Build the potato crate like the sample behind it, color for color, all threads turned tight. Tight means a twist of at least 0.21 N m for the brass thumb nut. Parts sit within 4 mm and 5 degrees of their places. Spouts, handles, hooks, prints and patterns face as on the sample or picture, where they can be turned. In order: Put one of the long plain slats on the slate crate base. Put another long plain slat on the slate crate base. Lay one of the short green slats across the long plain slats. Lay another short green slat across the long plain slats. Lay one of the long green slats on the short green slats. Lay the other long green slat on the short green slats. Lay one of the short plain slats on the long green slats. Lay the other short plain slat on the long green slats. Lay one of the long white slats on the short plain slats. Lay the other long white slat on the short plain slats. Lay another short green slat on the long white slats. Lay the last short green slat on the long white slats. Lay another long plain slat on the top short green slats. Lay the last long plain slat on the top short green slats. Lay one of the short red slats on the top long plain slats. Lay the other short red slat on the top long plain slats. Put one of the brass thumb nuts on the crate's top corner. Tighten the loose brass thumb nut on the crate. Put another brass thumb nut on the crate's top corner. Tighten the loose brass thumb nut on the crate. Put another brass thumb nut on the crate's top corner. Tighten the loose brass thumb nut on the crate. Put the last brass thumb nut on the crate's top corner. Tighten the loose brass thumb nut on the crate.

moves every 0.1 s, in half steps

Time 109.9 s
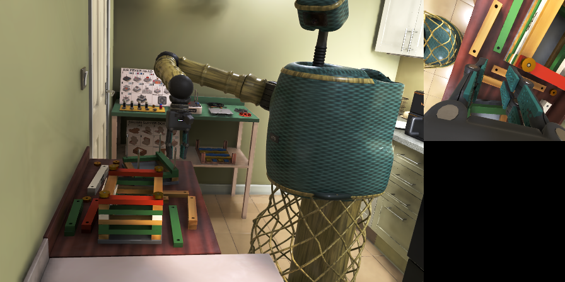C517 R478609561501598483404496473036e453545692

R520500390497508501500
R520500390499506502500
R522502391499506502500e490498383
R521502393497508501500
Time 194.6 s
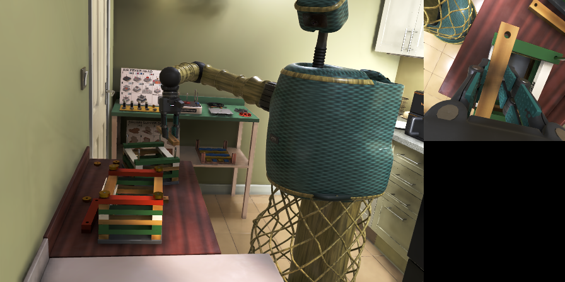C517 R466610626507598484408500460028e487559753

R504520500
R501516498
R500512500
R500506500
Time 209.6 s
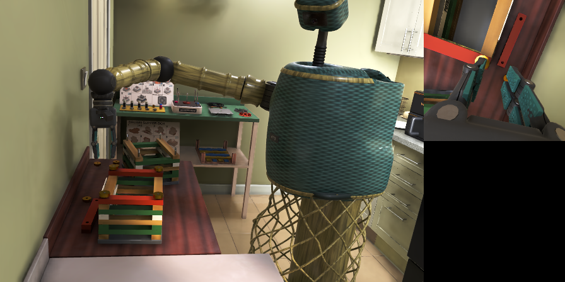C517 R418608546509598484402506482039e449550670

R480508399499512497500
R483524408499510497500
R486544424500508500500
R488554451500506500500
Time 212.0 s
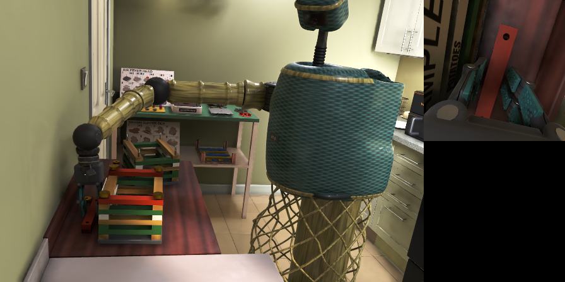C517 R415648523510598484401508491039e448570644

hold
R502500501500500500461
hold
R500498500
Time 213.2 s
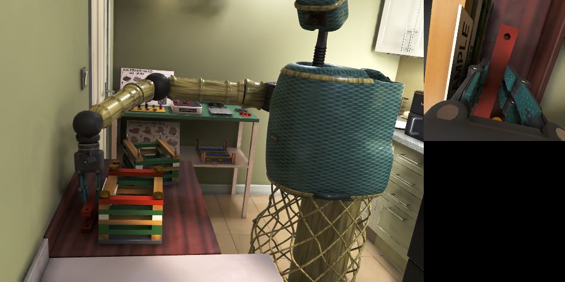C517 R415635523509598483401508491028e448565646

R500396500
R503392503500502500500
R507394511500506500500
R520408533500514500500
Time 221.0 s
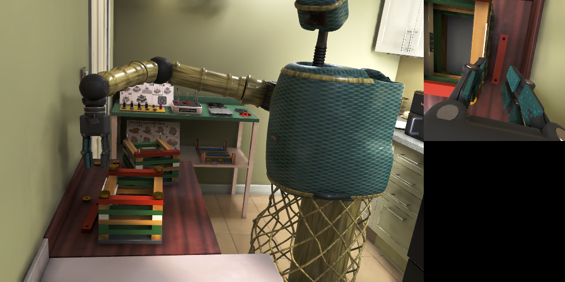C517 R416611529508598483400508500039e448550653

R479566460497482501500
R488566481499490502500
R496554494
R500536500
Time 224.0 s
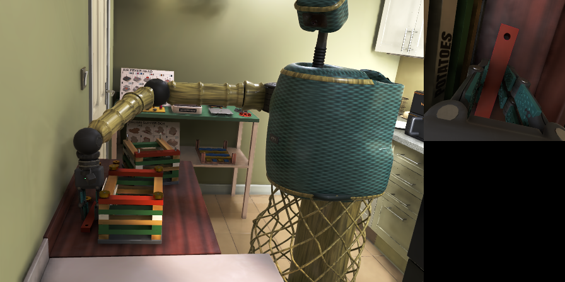C517 R415650524509598483401508493028e448571645

R500444500
R502428501
R500410500
R500398500
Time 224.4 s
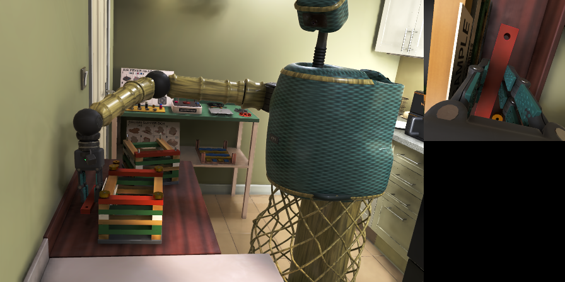C517 R415633524509598483401508493028e448563647

R501392503
R504394508500502500500e501454509
R505402526500508500500
R509418550500516500500
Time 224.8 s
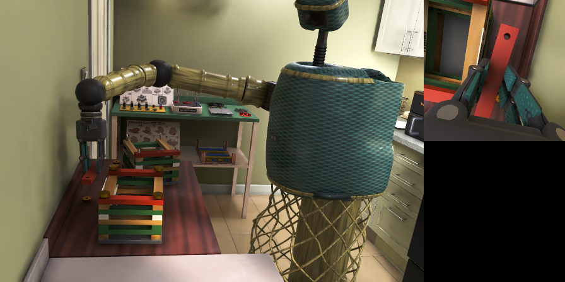C517 R416613526508598483400507495028e448552651

R513452580501524498500
R517482598501528498500
R516498606501530498500
R516500606500530500500
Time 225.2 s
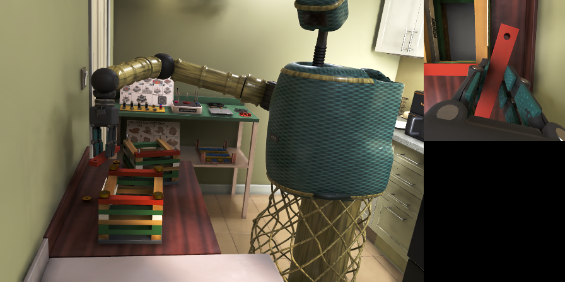C517 R419607549504598481402507519028e450546673

R518500605500530500500
R518500605503530499500e521498604
R518500605503532499500e525502603
R518500605501532498500
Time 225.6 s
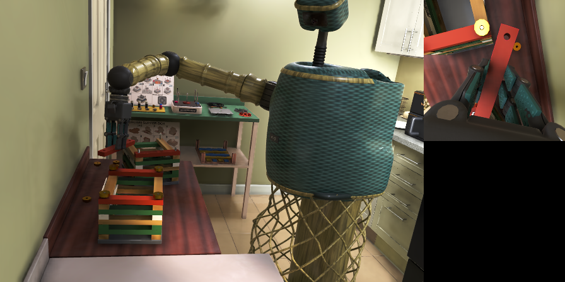C517 R424607572499598481409507541028e455545697

R518500607501530498500
R518500607503530499500
R516500604502530501500
R516500604502532501500e547512597
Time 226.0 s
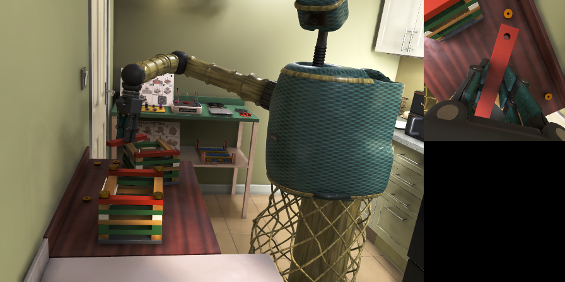C517 R428607596494598482421507561028e464545719

R518502605501532498500
R518500607501532498500
R518500607503530499500
R518500605503530499500
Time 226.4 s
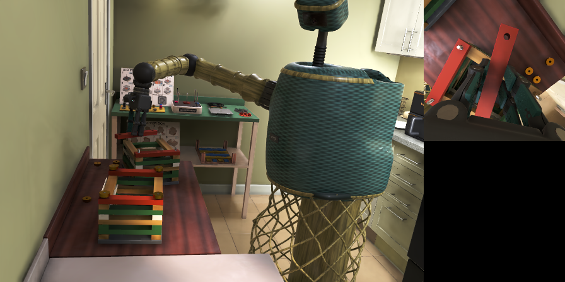C517 R432607619490598484438507578027e477548739

R518500601502530501500
R516502594503528499500
R512500577503522499500
R510500559500518500500
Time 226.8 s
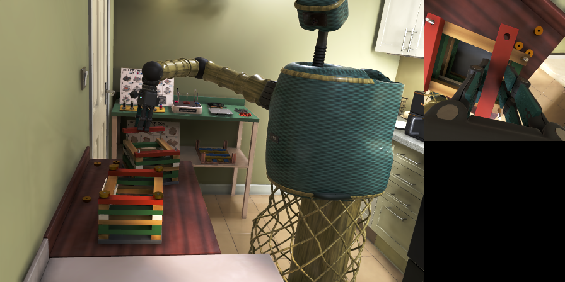C517 R436607638487598486454506588027e490553754

R508500541502514501500
R505500526503508499500
R501500515501504498500
R501500509500502500500
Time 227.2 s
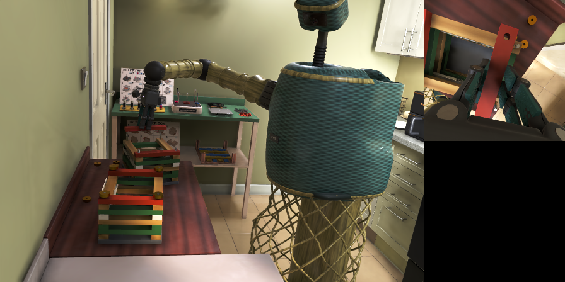C517 R437607643487598487459506591027e495555759

hold
R502498501
hold
hold
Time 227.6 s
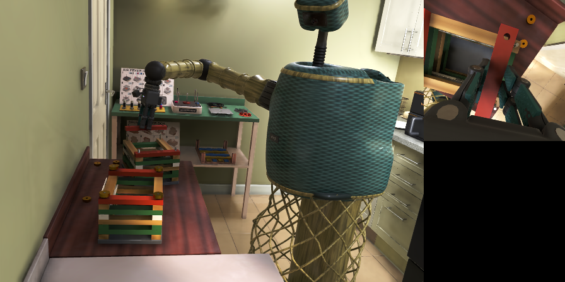C517 R437607644487598487459506591027e496555760

R496502511502502501500
R490508522504502501500
R488514527506500502500
R489518524
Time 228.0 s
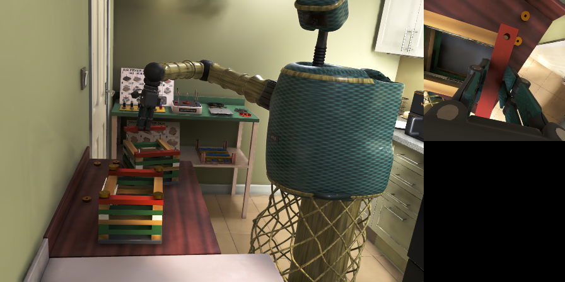C517 R435609649486598490459503591027e498556761

R493520512
R499522504502500501500
R500520500
R501514498
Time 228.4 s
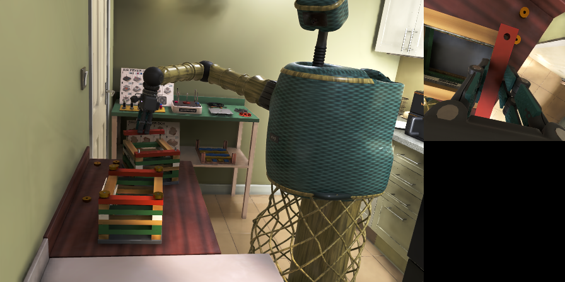C517 R434614650485599491459502591027e498557762

R501506498
hold
hold
R498500499497500497500
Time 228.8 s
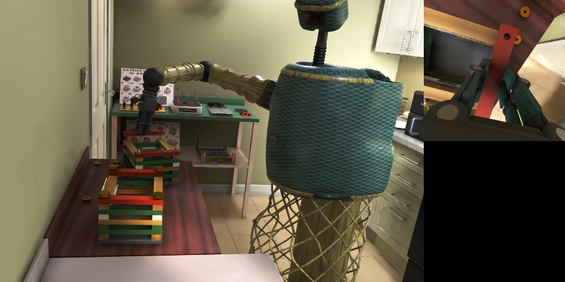C517 R434614650486599491459503591027e498557762

R497506501495500492500
R497516501e498514499
R500524500e497512497
R500524500503500503500
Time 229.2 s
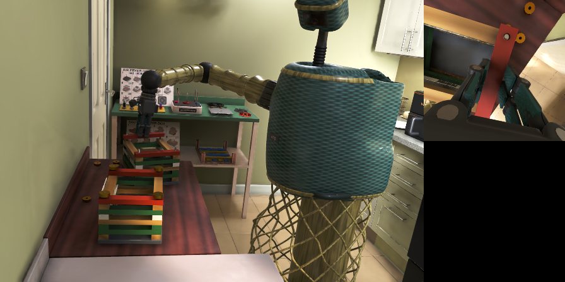C517 R434618650489599489460506591027e498559762

R503514499504500506500
R503506499504500508500
R503506499
hold
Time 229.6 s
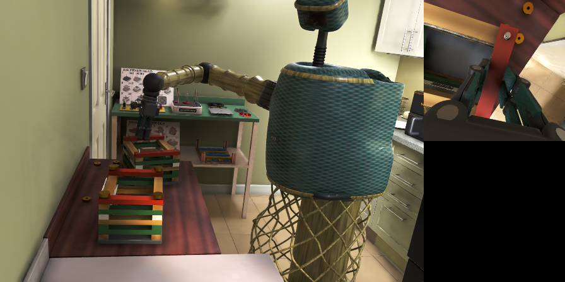C517 R434620650485598491459503591027e498559762

R501500498
hold
hold
R501498498500500500519
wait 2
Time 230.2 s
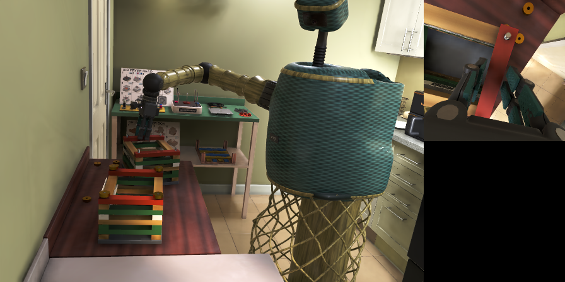C517 R434620650485598491459503591046e498559762

hold
R500498500
R500486500
R500472500500502500500
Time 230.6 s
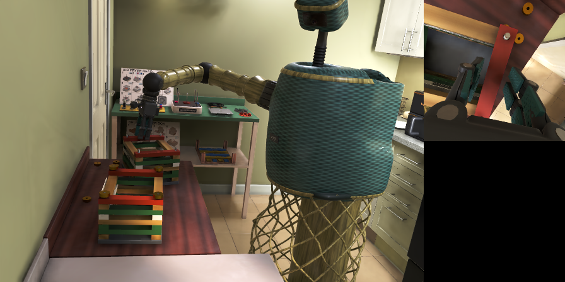C517 R434620650485598491459503591047e498559762

R496462499503512499500
R489460500503522497500
R481468499502530494500
R479480499503534493500
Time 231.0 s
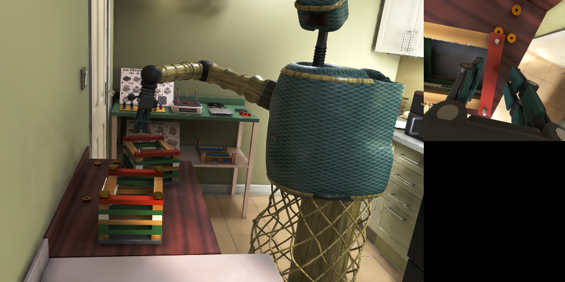C517 R431611650486599494474502596047e496556760

R478488500504536491500
R478492500501536492500
R481496499501536492500
R480498501501536492500
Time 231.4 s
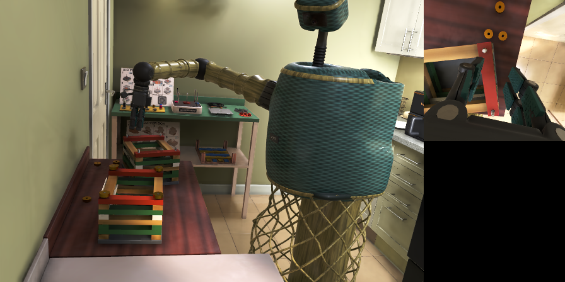C517 R427610651492600498501502600047e491554756

R478498500500536494500
R478498500500536494500e483500483
R478498500499536491500
R479500499498536493500
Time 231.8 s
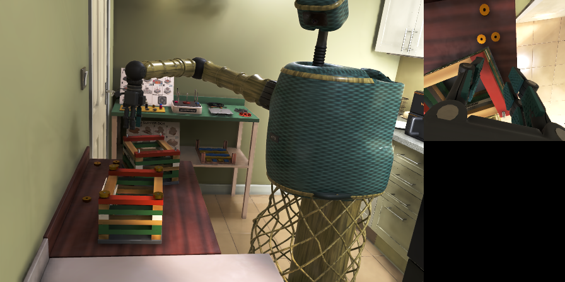C517 R422609651498600499529502596047e488553753

R479500499498536493500
R480500501498536493500
R480502501496536494500
R478502500496536494500
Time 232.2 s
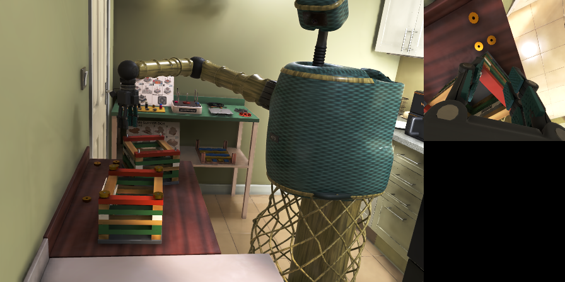C517 R417610651503600497554501584047e486552750

R479504499496536494500
R479508499496536494500
R479510499496536494500
R478514500494536493500
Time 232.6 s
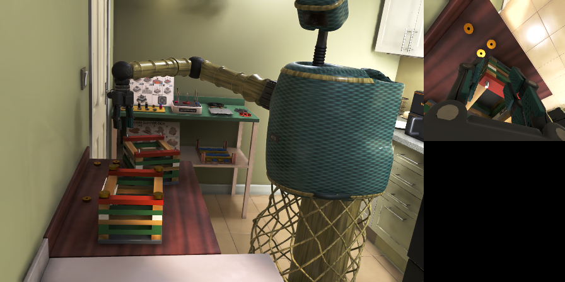C517 R412611651506599492576500566047e485552749

R478518500493534495500e498512499
R480524501493534495500e499518502
R478534500493536497500
R481546499494534498500
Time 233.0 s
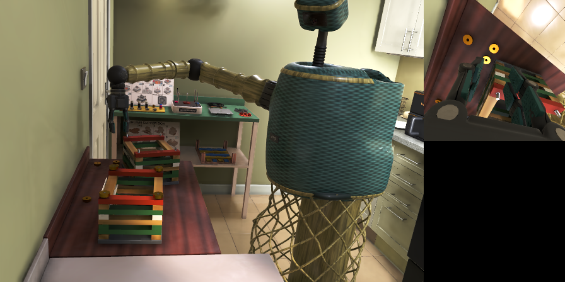C517 R407617652507599485590500543047e484555749

R485554499496524499500
R493556497498514499500
R498546499
R500532500499502502500
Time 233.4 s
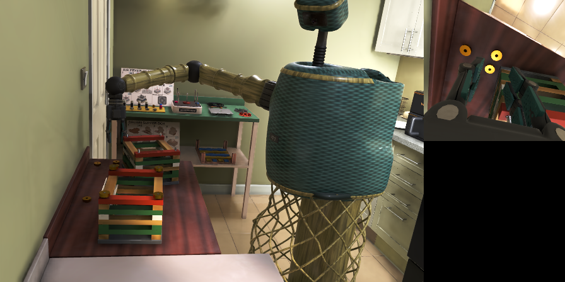C517 R405629652506598482595499531047e483558749

R503520499
R503512499
hold
R501500498
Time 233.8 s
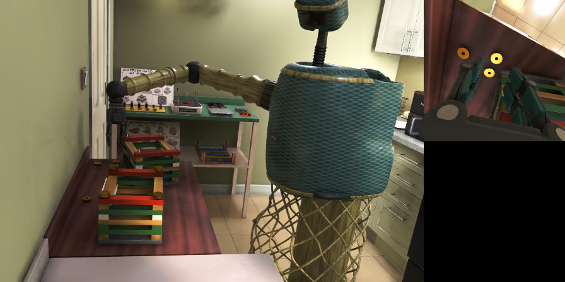C517 R405632652506598482595500530047e484559749

hold
hold
R503510499500500500496
R503526499
R503544499
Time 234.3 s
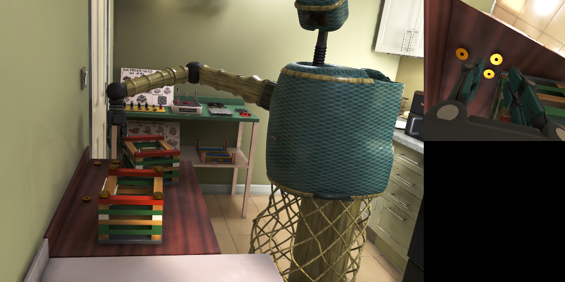C517 R405635652506598482595500530043e483559748

R503556497
R503560499
R503552499
R503540499
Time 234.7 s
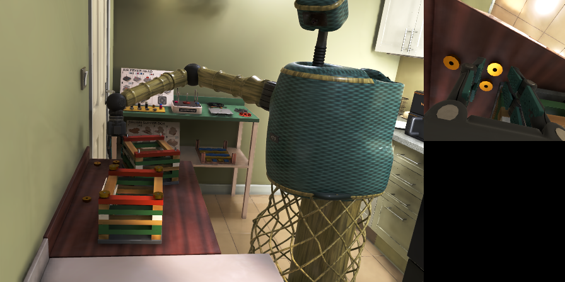C517 R405648652506598482595500531043e482562747

R501524498
R500516500
R500510500
hold
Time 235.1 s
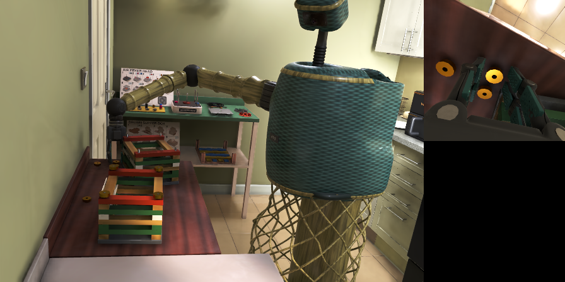C517 R405652652506598482595500530043e481563747

R501500498
R501498498500500500460e501510503
R503498499500500500460e500508500
R502500501500500500462
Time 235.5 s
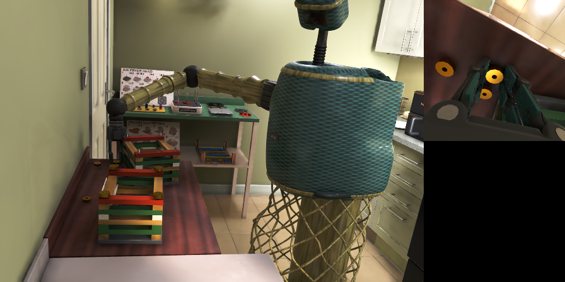C517 R405652652506598482595500530026e481564747

hold
R501500498
hold
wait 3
R501486498
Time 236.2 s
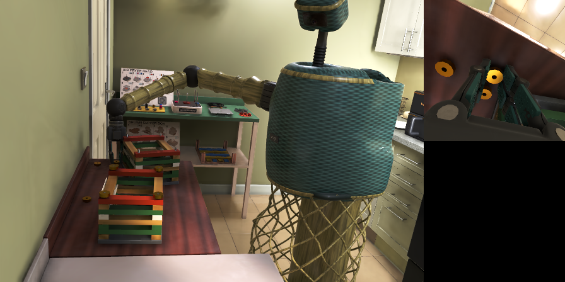C517 R405652652506598482595500531025e481564747

R501468498
R501444498
R502424501
R502406501
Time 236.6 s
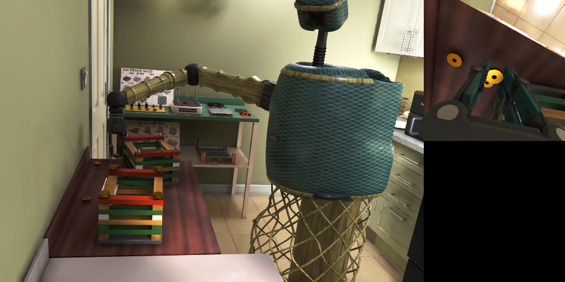C517 R405641652505598482595500530025e483561748

R504396500
R511392498
R523396500e516482514
R552416503e528494528
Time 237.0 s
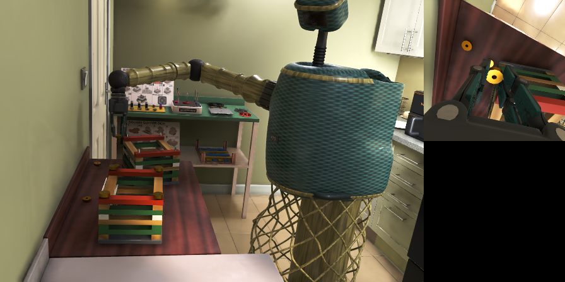C517 R408618652505598482595500530025e486555751

R579440506501502498500
R597464509
R605480509501502498500
R608490508501502498500
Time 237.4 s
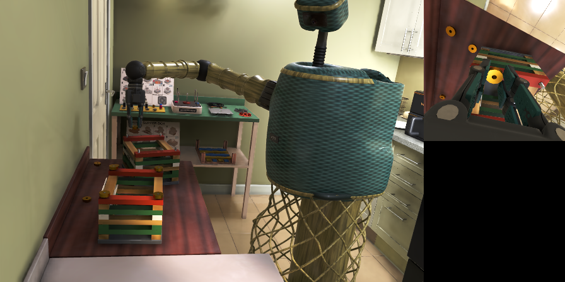C517 R425609653505598482596500529025e496557760

R606494508501502498500
R592498506501502498500
R574500506
R554502503
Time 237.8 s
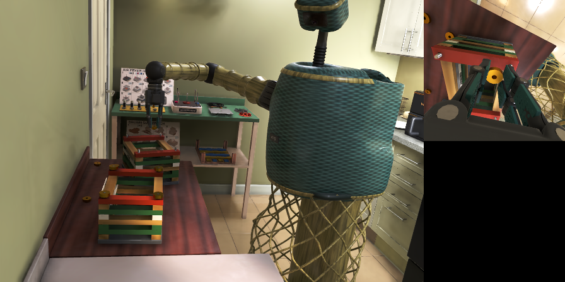C517 R445608655504598483596501528025e506560768

R536500501
R522500500500502500500
R513500500
R508500501
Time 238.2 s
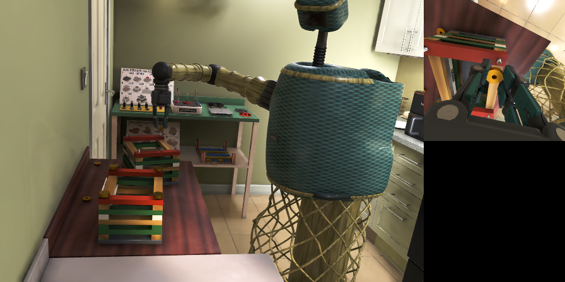C517 R453608655504598482596500527025e509562770

hold
R501500498
hold
R500500500
R499504508
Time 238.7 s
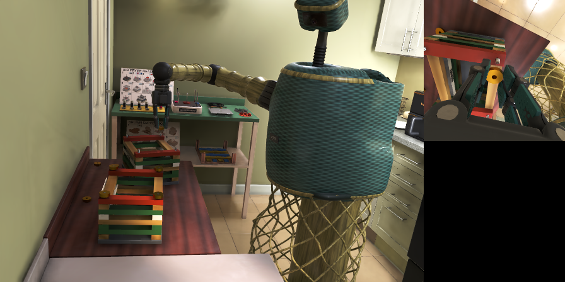C517 R453608656505598482596500527025e510562770

R498510516
R499518515
R500522506
R500518500
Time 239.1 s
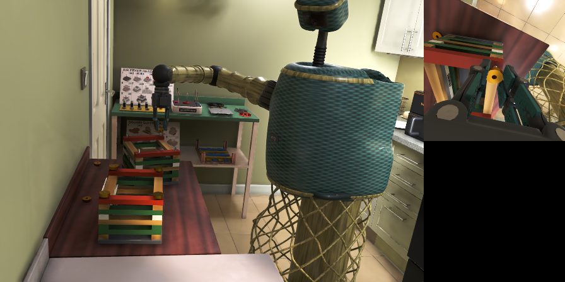C517 R453612658505598482596500527025e512563771

R501512498
hold
R501500498
hold
hold
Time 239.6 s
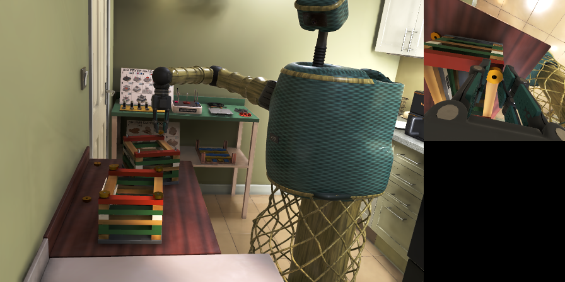C517 R453614658505598483596500527025e512564771

R501502498
R501504498
R501506498
R501506498500500500513
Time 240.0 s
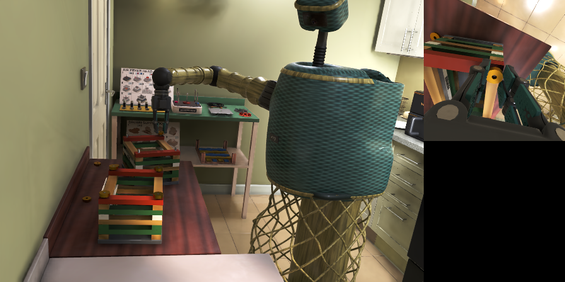C517 R453615658505598483596500527025e512564771

hold
hold
hold
hold
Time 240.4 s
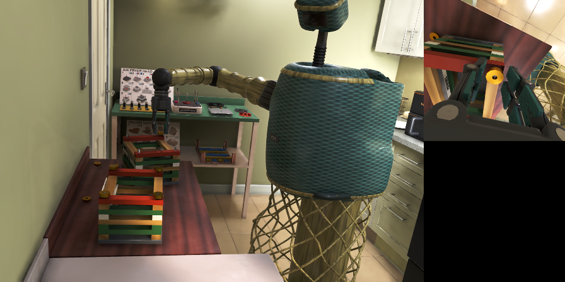C517 R453615658505598482596500527038e512564771

R501500498506500500500
R501500498512500502500
R501500496515500506500
R501500496517500506500
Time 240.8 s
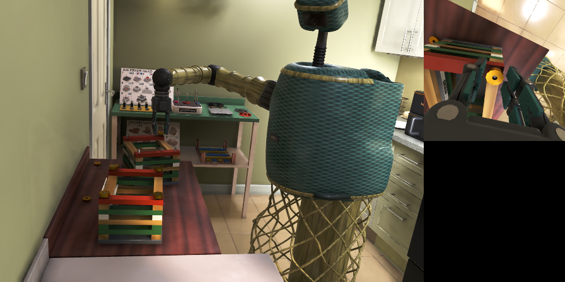C517 R453616658502600491596500527038e509562770

R501500496516500504500
R501500496512500502500
R501500498507500503500
R502500501506500502500
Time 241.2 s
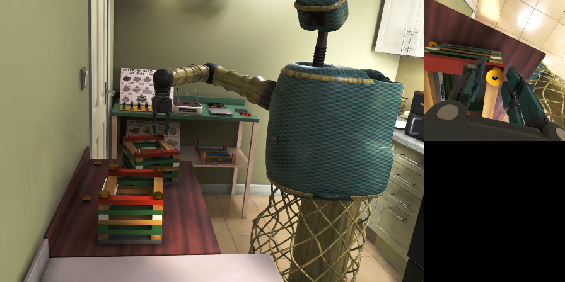C517 R453616658500600499596500527038e505560767

hold
hold
hold
R501498498500456500500
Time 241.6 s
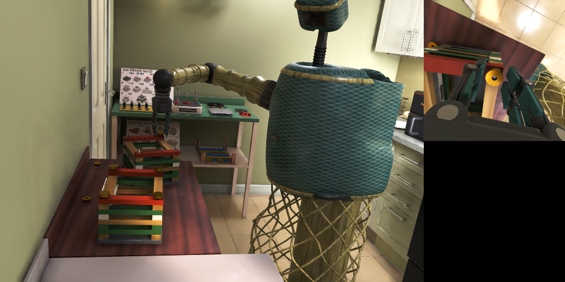C517 R453616658500600500595500531038e504560766

R501498498500414500500
R501500498500400500500e498506499
R501500498500400500500
R502500501500398500500
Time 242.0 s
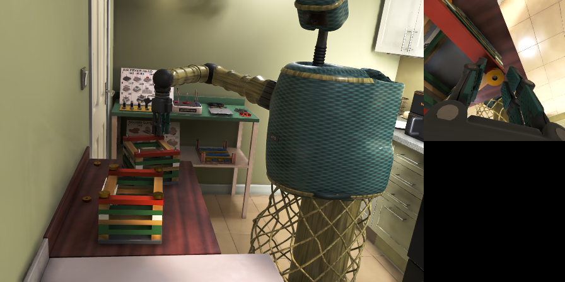C517 R453616658500600500548500588038e504560766

R500498500499398502500
R501500498500398500500
R501500498500398500500
R501500498500398500500
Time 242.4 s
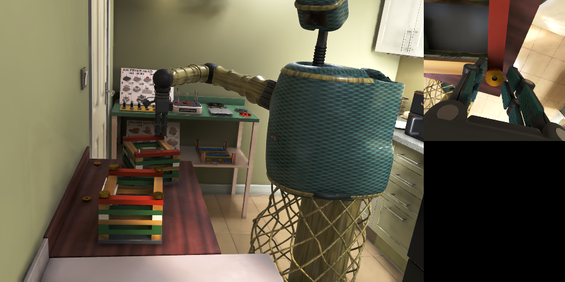C517 R453616658500600500472500596038e504560766

R503498499500398500500
R503498499499398502500
R501498498499400502500e499506497
R500500500502400501500
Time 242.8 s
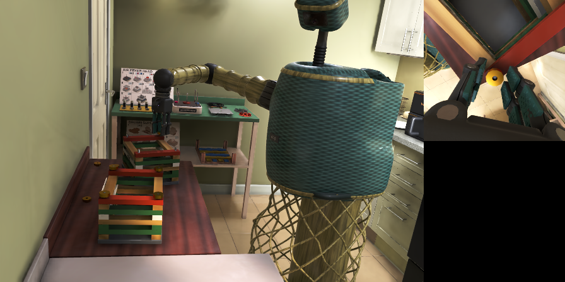C517 R453616658500600500413500549038e505560767

R500500500502398501500
R501498498500398500500
R501500498500398500500
R501500498500398500500
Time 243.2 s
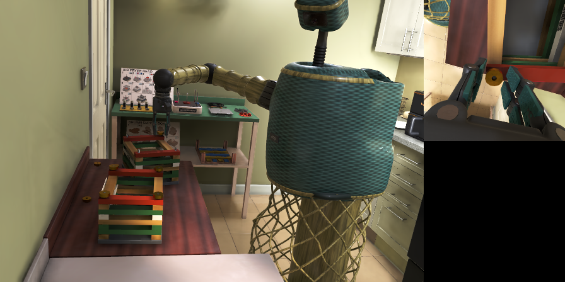C517 R453616658500600500403500474038e504560766

R500500500500398500500
R500498500500398500500
R501498498500400500500
R501498498502400501500e496506499
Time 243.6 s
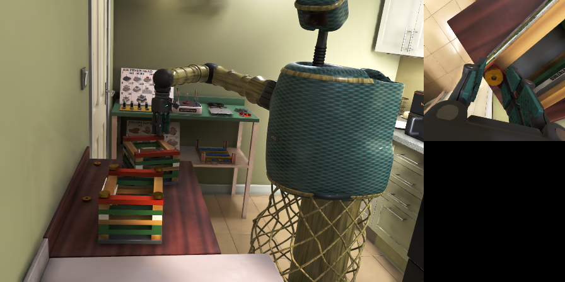C517 R453616658500600500449500414038e504560766

R501500498502398501500
R503502499500398500500
R502498501500398500500
R502498501500398500500
